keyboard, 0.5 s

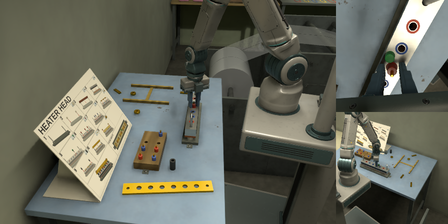R 107 617 1033, 0 100 0, 93 0 37, 22. Base. Camera 702, 0 54 84, 100 1 0

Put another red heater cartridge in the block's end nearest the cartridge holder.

> a19 r75 s29 e1
